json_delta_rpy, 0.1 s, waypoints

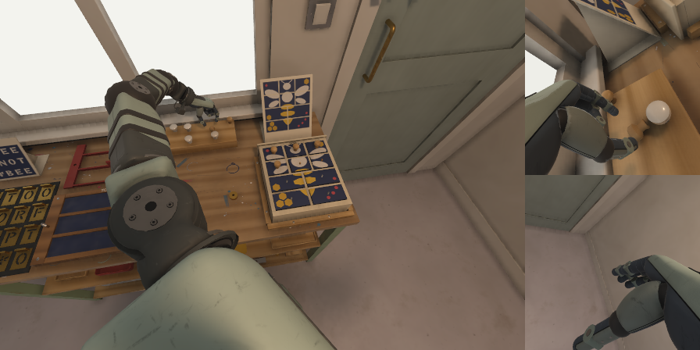R 430 -355 359, 0 0 -100, 100 0 0, 81, tips 13 -10 103, 18 89 104, 3 90 105, -11 90 102. L 383 648 89, -6 -14 -99, -97 26 2, 22, tips 13 -15 104, 13 -63 105, 5 -36 62, -8 -34 55. Base. Head 47 58. Camera 101 53 716, 36 38 -85, 73 -69 0

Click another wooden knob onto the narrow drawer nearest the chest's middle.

{"right": {"position": {"x": -0.2, "y": -0.4, "z": 0.0}, "rotation": {"roll": 0.1, "pitch": -0.1, "yaw": 0.0}}, "left": {"position": {"x": 0.0, "y": 0.0, "z": 0.8}, "rotation": {"roll": 0.6, "pitch": -0.3, "yaw": 0.0}, "thumb": {"thumb_x": 0.1, "thumb_y": 0.2, "thumb_z": 0.0}, "index": {"index_x": 0.0, "index_y": -0.1, "index_z": 0.0}, "middle": {"middle_x": 0.0, "middle_y": 0.0, "middle_z": -0.2}, "ring": {"ring_x": 0.0, "ring_y": 0.0, "ring_z": 0.1}}, "base": {"forward": 0.5, "left": -0.3, "turn_left": 0.0}, "head": {"pan": -0.8, "tilt": -0.2}}
